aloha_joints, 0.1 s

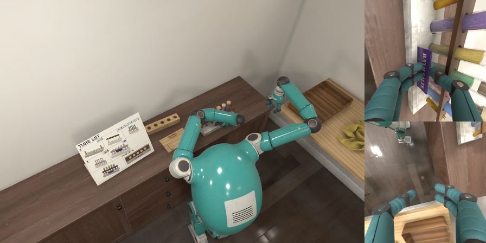R joints 93 138 -51 111 124 -100 8, 302 -495 1038, 1 0 -100, 100 0 1, 38, tips 0 -28 145, 12 27 146, -12 27 147. L joints 143 -3 -95 78 -104 89 124, 446 -214 862, 65 14 -75, 73 16 66, 10, tips 0 15 147, 12 -12 147, -12 -12 147. Torso joints 358. Base. Camera -607 517 2382, 59 -24 -77, -36 -93 2
[2.491, -0.046, -1.654, 1.356, -1.820, 1.555, 2.167, 0.08, 0.000, 0.015, 0.147, 0.012, -0.012, 0.147, -0.012, -0.012, 0.147, 1.629, 2.407, -0.890, 1.941, 2.156, -1.737, 0.131, 0.30, 0.000, -0.028, 0.145, 0.012, 0.027, 0.146, -0.012, 0.027, 0.147, 0.358, 0.000, 0.000, 0.000]

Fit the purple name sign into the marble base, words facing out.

[2.504, -0.068, -1.678, 1.360, -1.846, 1.572, 2.198, 0.15, 0.000, 0.020, 0.146, 0.012, -0.017, 0.147, -0.012, -0.018, 0.146, 1.629, 2.407, -0.889, 1.941, 2.156, -1.737, 0.132, 0.30, 0.000, -0.028, 0.145, 0.012, 0.027, 0.146, -0.012, 0.027, 0.147, 0.358, 0.000, 0.000, 0.000]
